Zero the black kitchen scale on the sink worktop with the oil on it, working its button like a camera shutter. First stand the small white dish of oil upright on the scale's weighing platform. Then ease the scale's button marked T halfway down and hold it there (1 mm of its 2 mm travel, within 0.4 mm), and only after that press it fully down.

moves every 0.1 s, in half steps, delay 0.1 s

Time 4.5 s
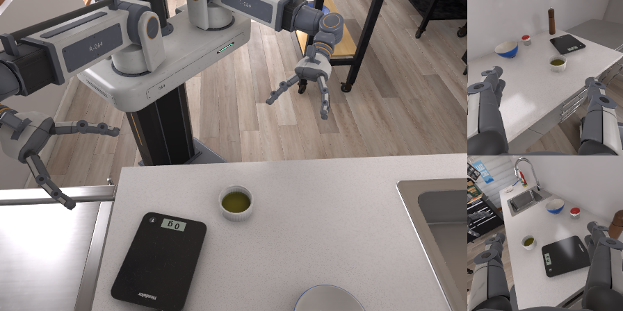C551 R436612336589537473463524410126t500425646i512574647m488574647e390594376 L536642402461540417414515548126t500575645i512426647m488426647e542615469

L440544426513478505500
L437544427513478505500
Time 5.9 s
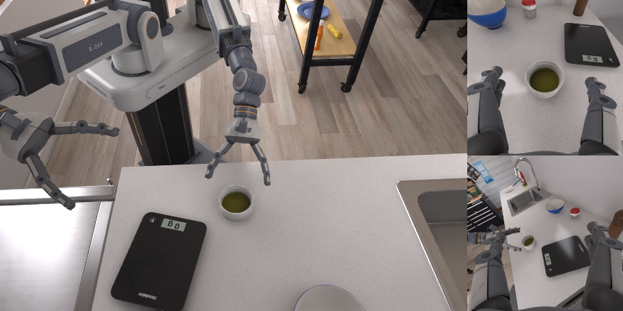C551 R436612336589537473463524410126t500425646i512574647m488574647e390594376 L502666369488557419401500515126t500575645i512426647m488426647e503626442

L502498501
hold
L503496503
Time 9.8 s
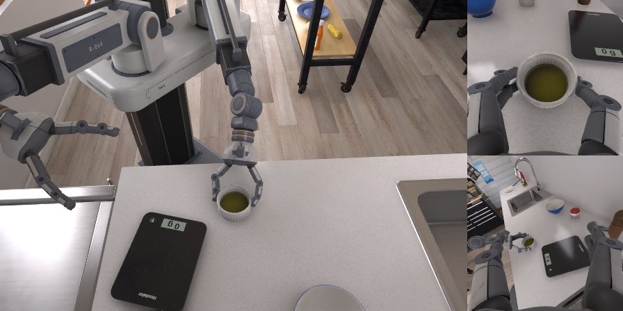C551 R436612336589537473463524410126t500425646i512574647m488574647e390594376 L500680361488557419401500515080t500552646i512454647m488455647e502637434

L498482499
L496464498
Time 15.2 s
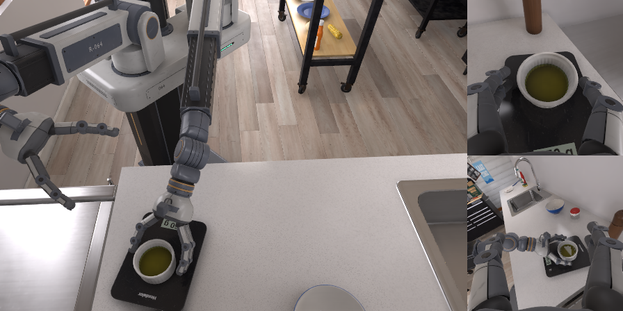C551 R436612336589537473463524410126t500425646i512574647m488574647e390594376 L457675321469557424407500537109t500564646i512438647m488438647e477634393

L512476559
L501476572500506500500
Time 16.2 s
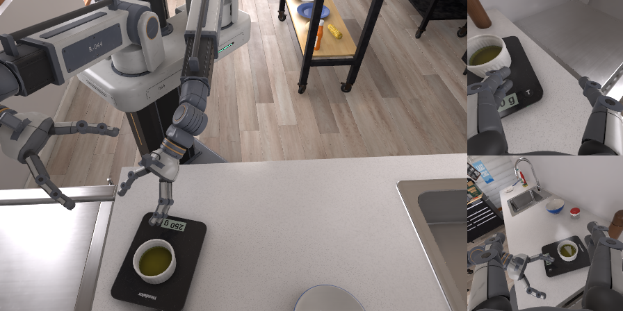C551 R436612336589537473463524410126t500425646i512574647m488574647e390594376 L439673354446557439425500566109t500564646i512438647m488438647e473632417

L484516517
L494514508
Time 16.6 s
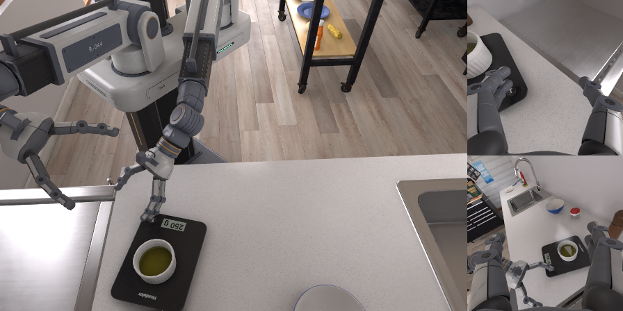C551 R436612336589537473463524410126t500425646i512574647m488574647e390594376 L435676357443558441428500569109t500564646i512438647m488438647e472635417

hold
hold
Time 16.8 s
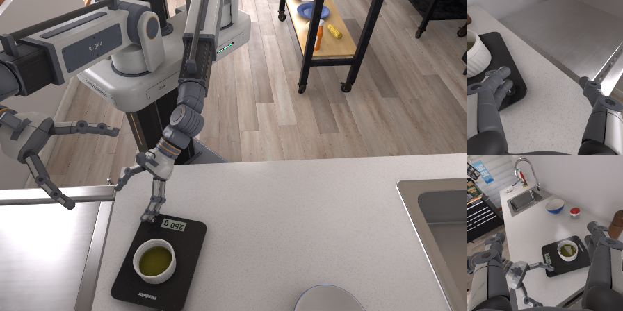C551 R436612336589537473463524410126t500425646i512574647m488574647e390594376 L435676357443558441428500569109t500564646i512438647m488438647e472635418

hold
hold
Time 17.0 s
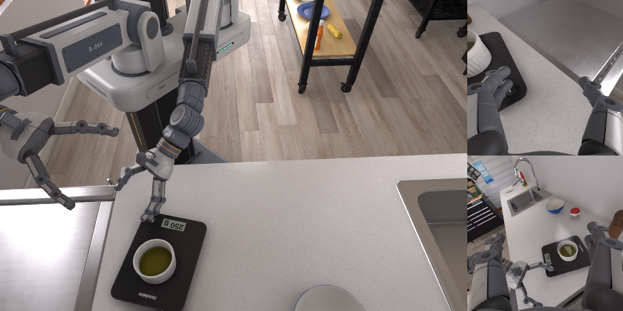C551 R436612336589537473463524410126t500425646i512574647m488574647e390594376 L435676357443558441428500569109t500564646i512438647m488438647e472634417

hold
L502500505
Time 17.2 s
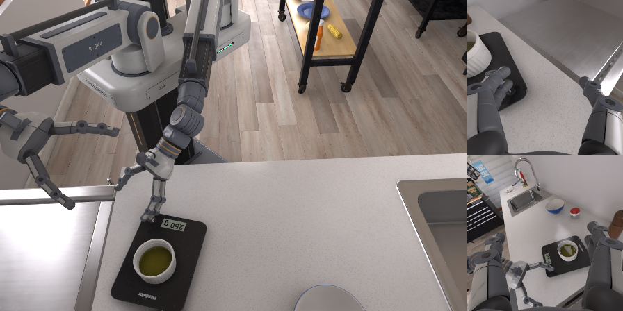C551 R436612336589537473463524410126t500425646i512574647m488574647e390594376 L435676357443558441428500569109t500564646i512438647m488438647e472634417

L503502508501500503500
L503504508
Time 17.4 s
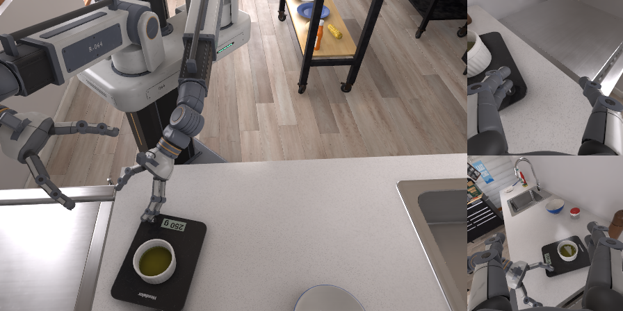C551 R436612336589537473463524410126t500425646i512574647m488574647e390594376 L436676358443558441428500569109t500564646i512438647m488438647e473635418

L504502506
L502500505500498500500
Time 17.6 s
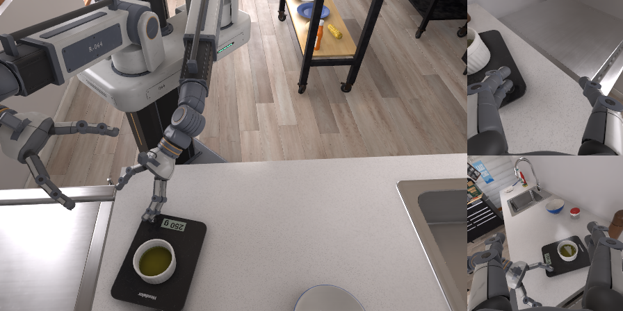C551 R436612336589537473463524410126t500425646i512574647m488574647e390594376 L436677358443557442428498569109t500564646i512438647m488438647e473635418

hold
L501500503
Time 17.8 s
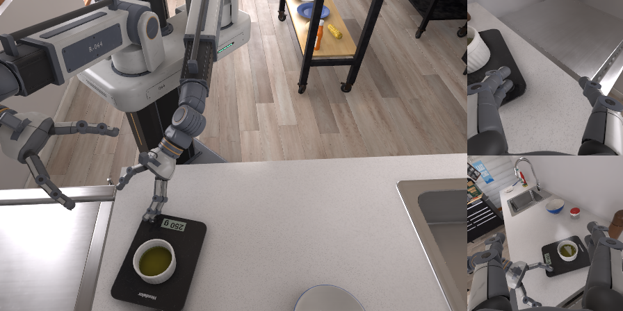C551 R436612336589537473463524410126t500425646i512574647m488574647e390594376 L436677359443557441427498569109t500564646i512438647m488438647e473635419

hold
L501498503
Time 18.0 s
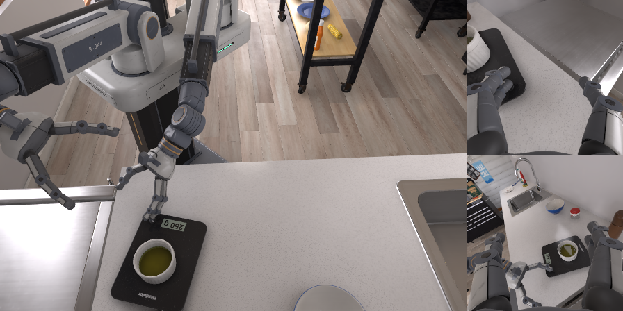C551 R436612336589537473463524410126t500425646i512574647m488574647e390594376 L436677359443557441427498569109t500564646i512438647m488438647e473636419

hold
hold
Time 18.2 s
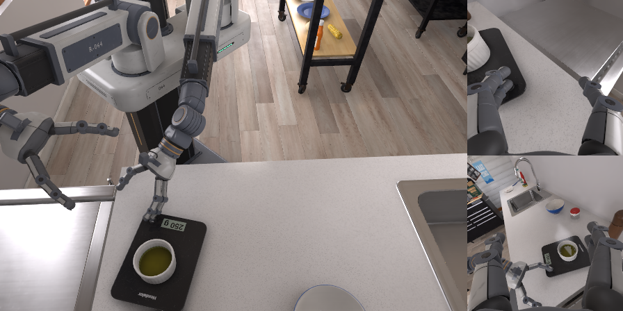C551 R436612336589537473463524410126t500425646i512574647m488574647e390594376 L436677359443557441427498569109t500564646i512438647m488438647e473636419

hold
L502498501
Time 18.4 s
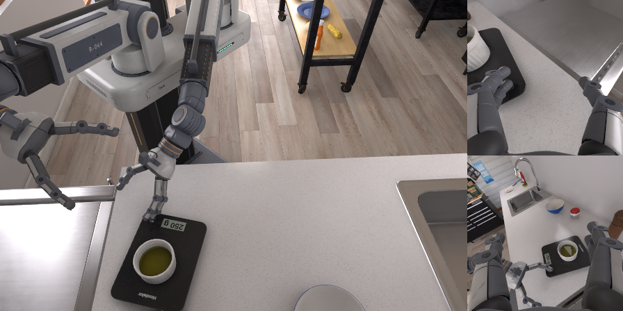C551 R436612336589537473463524410126t500425646i512574647m488574647e390594376 L436677359443557441427498569109t500564646i512438647m488438647e473636419

L500498500
hold
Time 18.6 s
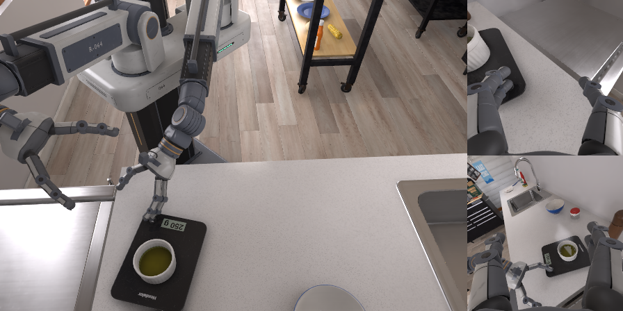C551 R436612336589537473463524410126t500425646i512574647m488574647e390594376 L436678359443557441427498569109t500564646i512438647m488438647e473636419

hold
L502498501
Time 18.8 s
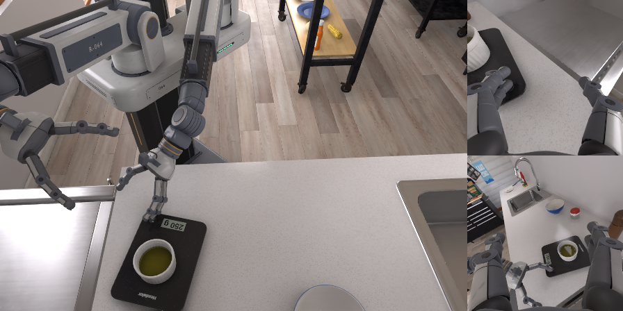C551 R436612336589537473463524410126t500425646i512574647m488574647e390594376 L436678358443557441427498569109t500564646i512438647m488438647e473636419

hold
L501498503
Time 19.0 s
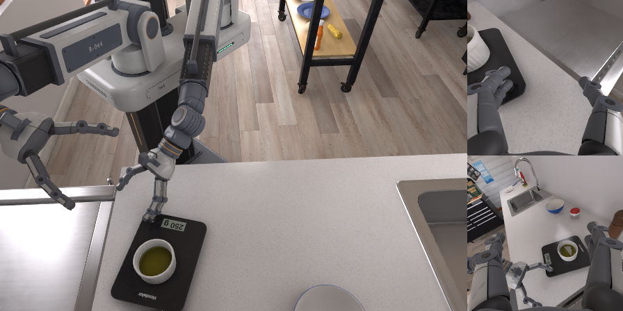C551 R436612336589537473463524410126t500425646i512574647m488574647e390594376 L436678358443557441427498569109t500564646i512438647m488438647e473636418

hold
hold
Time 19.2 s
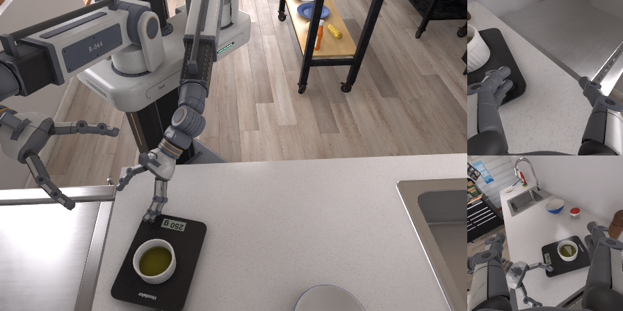C551 R436612336589537473463524410126t500425646i512574647m488574647e390594376 L436678358443557441427498569109t500564646i512438647m488438647e473636419

hold
L502498501
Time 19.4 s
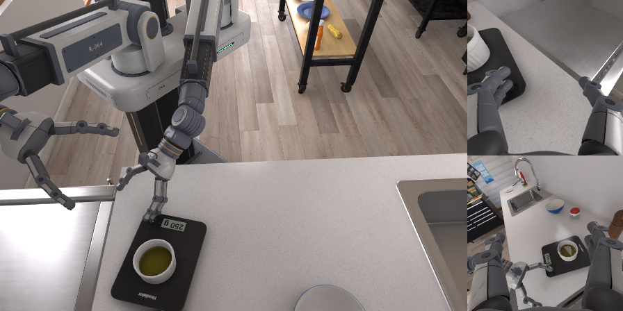C551 R436612336589537473463524410126t500425646i512574647m488574647e390594376 L436678358443557441427498569109t500564646i512438647m488438647e473636419

hold
hold
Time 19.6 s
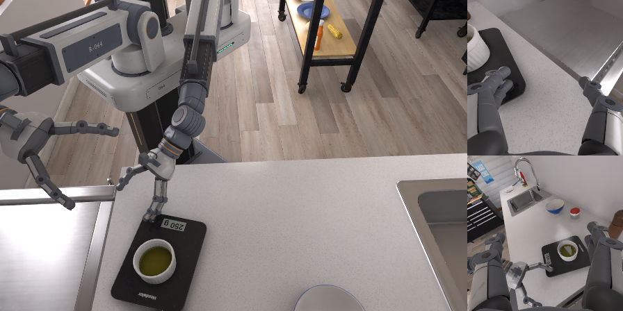C551 R436612336589537473463524410126t500425646i512574647m488574647e390594376 L436678358443557441427498569109t500564646i512438647m488438647e473636418

hold
hold
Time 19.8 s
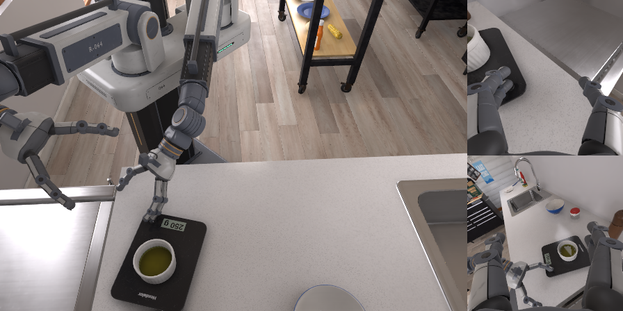C551 R436612336589537473463524410126t500425646i512574647m488574647e390594376 L436678358443557441427498569109t500564646i512438647m488438647e473636418

L501500503
hold
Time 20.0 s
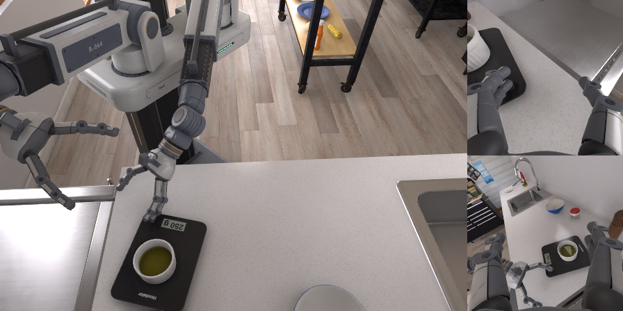C551 R436612336589537473463524410126t500425646i512574647m488574647e390594376 L436678358443557441427498569109t500564646i512438647m488438647e473636418

hold
hold
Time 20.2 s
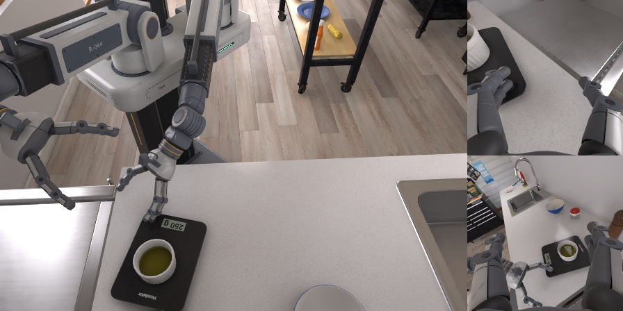C551 R436612336589537473463524410126t500425646i512574647m488574647e390594376 L436678358443557441427498569109t500564646i512438647m488438647e473636418

hold
L500498500
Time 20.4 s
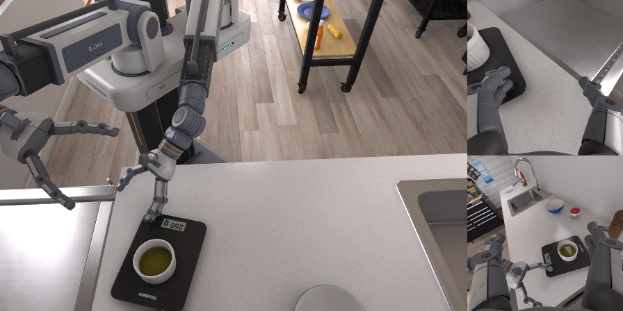C551 R436612336589537473463524410126t500425646i512574647m488574647e390594376 L436678358443557441427498569109t500564646i512438647m488438647e473636418

hold
L500498500
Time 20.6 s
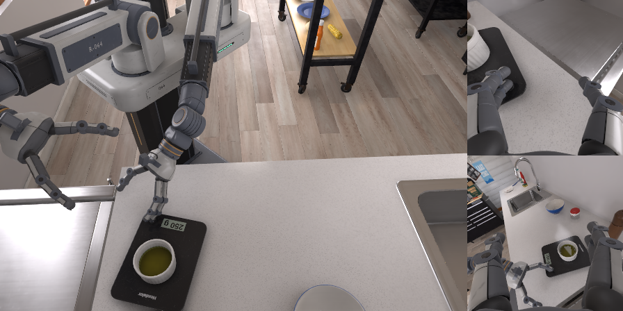C551 R436612336589537473463524410126t500425646i512574647m488574647e390594376 L436678358443557441427499569109t500564646i512438647m488438647e473636418

Lm500499500
hold
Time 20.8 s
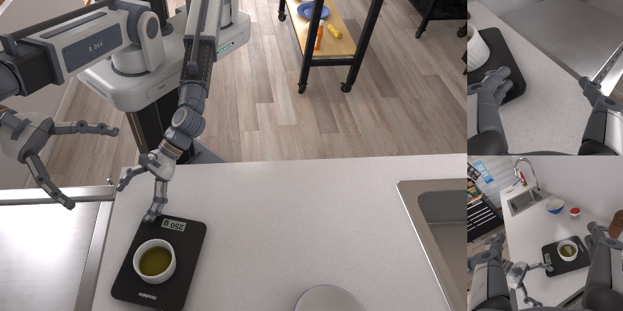C551 R436612336589537473463524410126t500425646i512574647m488574647e390594376 L436678358443557441427499569109t500564646i512438647m488438647e473636418

hold
hold
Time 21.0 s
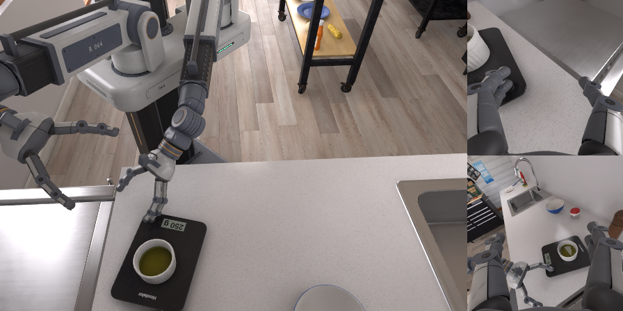C551 R436612336589537473463524410126t500425646i512574647m488574647e390594376 L436678358443557441427499569109t500564646i512438647m488437647e473636418

hold
Lm500499499
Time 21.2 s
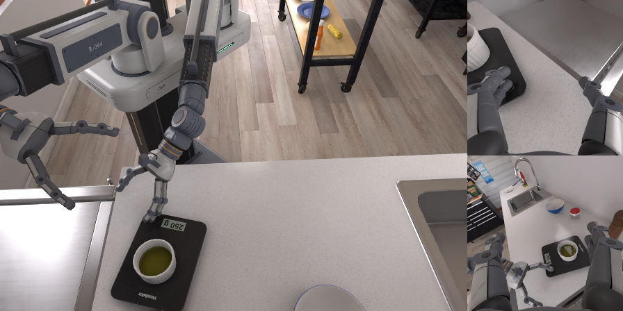C551 R436612336589537473463524410126t500425646i512574647m488574647e390594376 L436678358443557441427499569109t500564646i512438647m488437647e473636418

hold
hold
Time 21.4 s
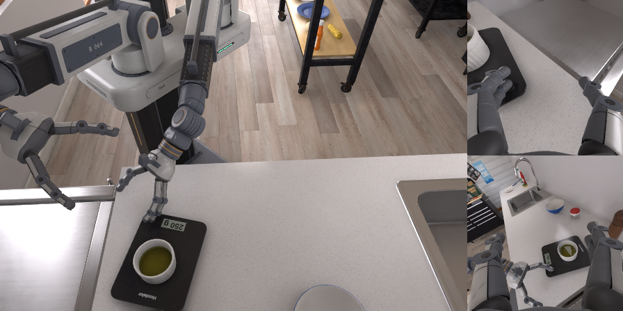C551 R436612336589537473463524410126t500425646i512574647m488574647e390594376 L436678358443557441427499569109t500564646i512438647m488437647e473636418

hold
L501498503501500503500m500500501
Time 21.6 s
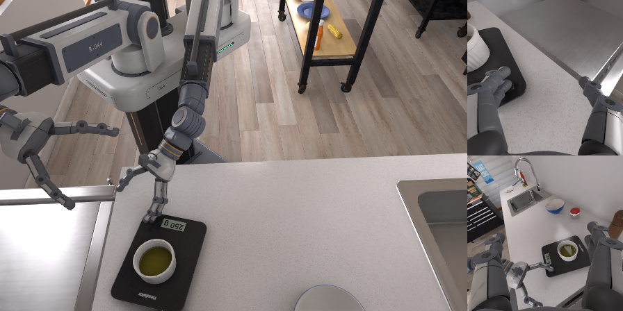C551 R436612336589537473463524410126t500425646i512574647m488574647e390594376 L436678358443557441427499569110t500564646i512438647m488437646e473636418

hold
L502498501502498501500
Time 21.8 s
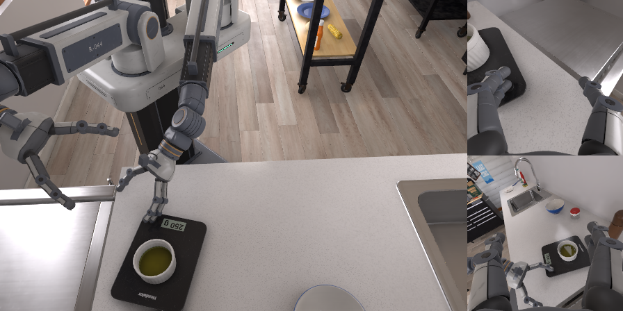C551 R436612336589537473463524410126t500425646i512574647m488574647e390594376 L436678358443557441427498569110t500564646i512438647m488436646e473636418

Lm500501500
hold
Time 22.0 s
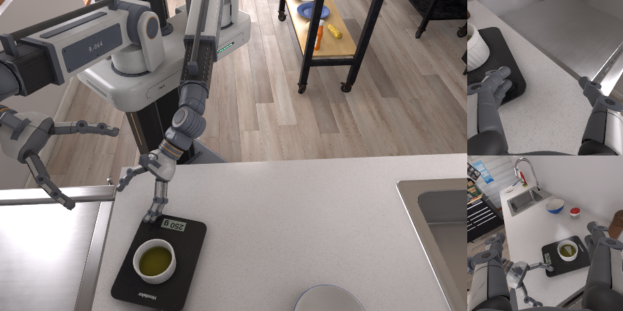C551 R436612336589537473463524410126t500425646i512574647m488574647e390594376 L436678358443557441427497568109t500564646i512438647m488437647e473636418

hold
hold
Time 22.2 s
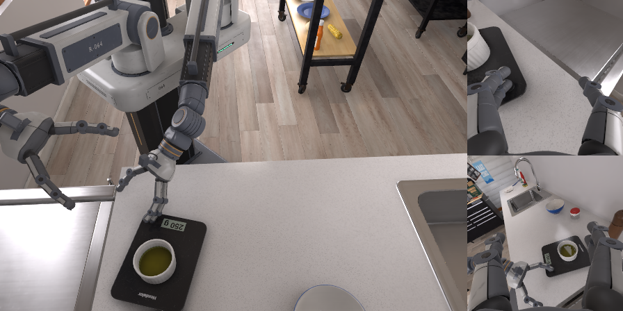C551 R436612336589537473463524410126t500425646i512574647m488574647e390594376 L436678358443558441427497568109t500564646i512438647m488437647e473636418

hold
hold
